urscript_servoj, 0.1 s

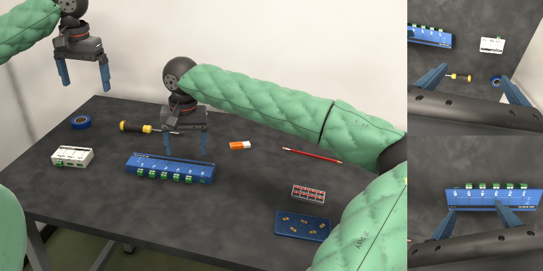R joints 103 30 -90 104 102 -94 58, 722 -7 84, 0 -1 -100, -28 96 0, 80. L joints 99 48 -69 102 102 -115 58, 733 265 234, 0 0 -100, 0 100 0, 110. Torso joints 452. Camera 14 -279 627, 80 25 -55, 29 -96 -1
servoj([1.7928, 0.5207, -1.5640, 1.8197, 1.7780, -1.6378, 1.0191]) # right
rq_move(70) # right
servoj([1.7364, 0.8373, -1.2101, 1.7723, 1.7865, -2.0139, 1.0038]) # left
rq_move(0) # left
set_torso([0.452])

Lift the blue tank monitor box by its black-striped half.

servoj([1.7754, 0.4919, -1.5744, 1.8046, 1.7570, -1.6120, 1.0108]) # right
servoj([1.7378, 0.8363, -1.2096, 1.7717, 1.7876, -2.0150, 1.0046]) # left
set_torso([0.451])
